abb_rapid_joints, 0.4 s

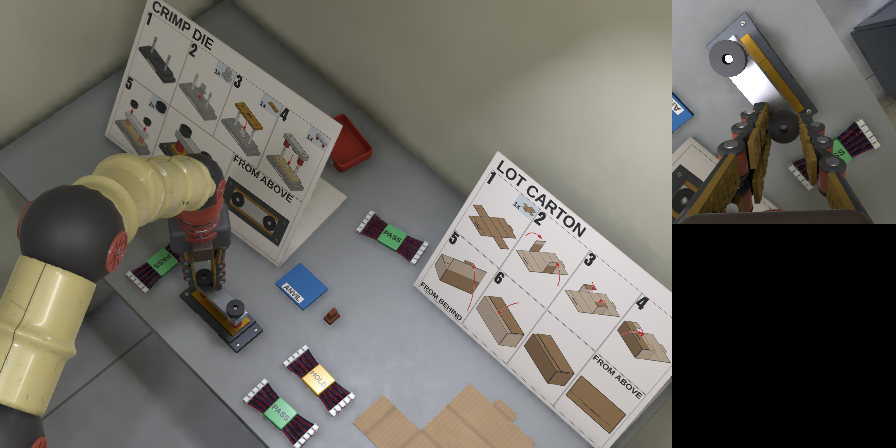R joints 4 26 34 82 0 38 150, 633 -43 870, 0 0 -100, -44 90 0, 26. Torso joints 244. Base. Camera -167 -394 2489, 51 9 -86, 27 -96 6
MoveAbsJ [4.1,25.8,34.2,82.1,-0.1,37.6,150.0], vmax, fine, tool0;
g_MoveTo 26.4;
Set_torso [243.6];
Set_base [0.0,0.0,0.0];

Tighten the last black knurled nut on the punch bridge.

MoveAbsJ [4.1,25.9,34.2,82.0,-0.2,37.8,156.3], vmax, fine, tool0;
g_MoveTo 41.4;
